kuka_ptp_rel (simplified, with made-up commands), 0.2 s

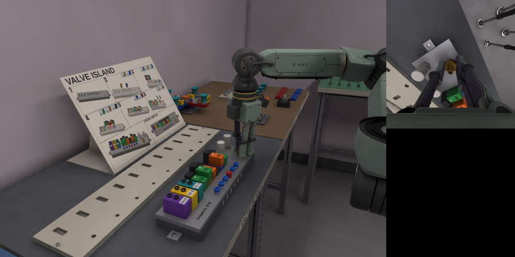R joints 96 111 -74 121 -64 92 150, 556 -190 55, 0 0 -100, -85 53 0, 24. Torso joints 577. Base. Camera 333 535 425, 43 -82 -38, -89 -46 -2

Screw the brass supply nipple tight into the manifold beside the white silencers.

GRIP(36.4)
